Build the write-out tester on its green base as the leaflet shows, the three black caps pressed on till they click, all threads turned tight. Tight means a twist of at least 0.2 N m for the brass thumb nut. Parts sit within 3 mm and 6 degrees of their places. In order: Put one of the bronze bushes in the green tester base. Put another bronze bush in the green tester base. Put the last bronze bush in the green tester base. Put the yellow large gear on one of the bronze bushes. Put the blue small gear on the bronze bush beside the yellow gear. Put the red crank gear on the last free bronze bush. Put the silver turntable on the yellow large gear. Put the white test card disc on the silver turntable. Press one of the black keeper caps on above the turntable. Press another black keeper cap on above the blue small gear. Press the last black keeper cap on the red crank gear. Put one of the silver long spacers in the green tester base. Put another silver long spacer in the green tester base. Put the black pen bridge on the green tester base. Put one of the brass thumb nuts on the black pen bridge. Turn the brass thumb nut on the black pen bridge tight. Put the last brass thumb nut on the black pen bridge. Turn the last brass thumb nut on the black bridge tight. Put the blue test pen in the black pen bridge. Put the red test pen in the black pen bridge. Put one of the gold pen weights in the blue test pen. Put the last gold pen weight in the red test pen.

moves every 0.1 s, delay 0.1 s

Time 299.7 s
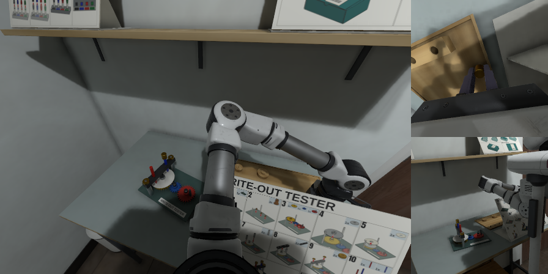C538 R598633309500600499458499409021e513551333

R496450501e488498500
R493448501e488500501
R489449502e486494499
R483451503e482485495
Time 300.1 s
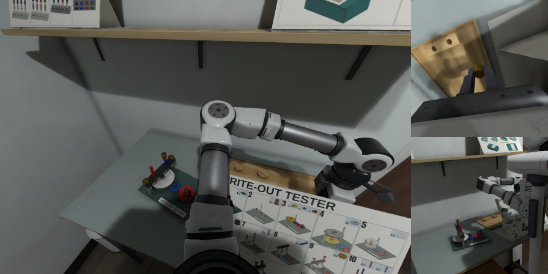C538 R596611310501600499457500409021e507550333

R475456505
R466463506500501500500
R458474508500502500500
R452486509499502501500
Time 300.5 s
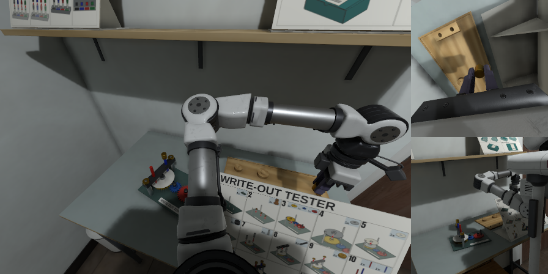C538 R583593312501600500456500410021e491544330

R449495510499502501500
R448500510
R447501510500502501500
R447501510e448508479
